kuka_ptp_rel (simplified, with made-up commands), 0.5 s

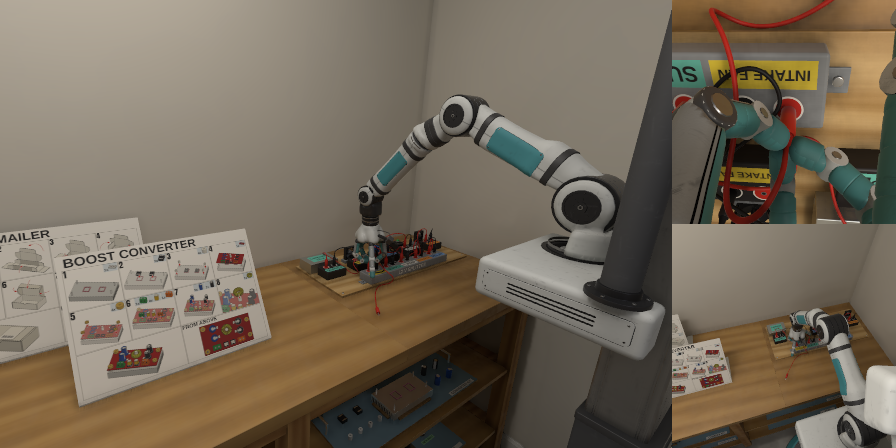R joints -3 56 79 -7 44 -28, 689 9 72, 2 -8 -100, 82 57 -3, 2, tips 0 -8 133, 100 -33 140, 5 9 133, -6 6 133, -100 -33 139. Torso joints 814. Base. Camera -201 865 570, 76 -59 -28, -61 -79 4

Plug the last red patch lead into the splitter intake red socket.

PTP_REL {A1 -0.05, A2 1.11, A3 -0.44, A4 -0.09, A5 -0.65, A6 0.17}
GRIP(0.0)
SET_index({index_x -1.1, index_y 0.4, index_z -0.2})
SET_little({little_x 8.7, little_y 2.7, little_z 4.3})
